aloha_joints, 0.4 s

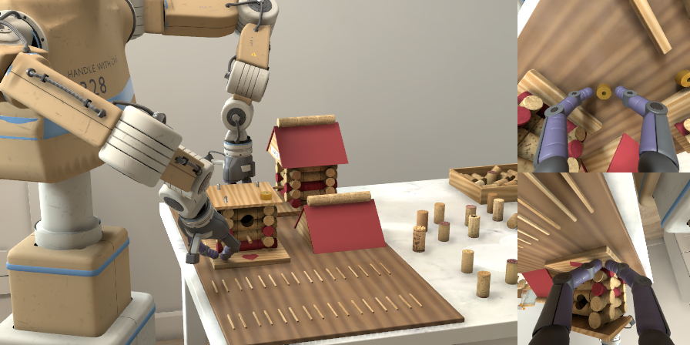R joints 71 19 -114 105 -21 -20 -18, 292 34 36, 6 65 -76, -100 9 -1, 3, tips 0 -10 146, 0 9 146. L joints 90 35 -126 121 -58 -19 66, 279 259 24, 0 0 -100, 25 97 0, 33, tips 0 25 146, 0 -24 146. Torso joints 495. Base. Camera 706 -1444 658, -21 93 -29, 98 22 -1
[1.578, 0.609, -2.204, 2.105, -1.004, -0.326, 1.157, 0.26, 0.000, 0.025, 0.146, 0.000, -0.024, 0.146, 1.244, 0.325, -1.993, 1.833, -0.366, -0.341, -0.319, 0.02, 0.000, -0.010, 0.146, 0.000, 0.009, 0.146, 0.495, 0.000, 0.000, 0.000]

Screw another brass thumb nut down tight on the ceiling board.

[1.579, 0.609, -2.203, 2.105, -1.004, -0.325, 1.158, 0.16, 0.000, 0.018, 0.146, 0.000, -0.017, 0.146, 1.237, 0.318, -1.997, 1.817, -0.371, -0.333, -0.319, 0.06, 0.000, -0.014, 0.147, 0.000, 0.010, 0.147, 0.494, 0.000, 0.000, 0.000]
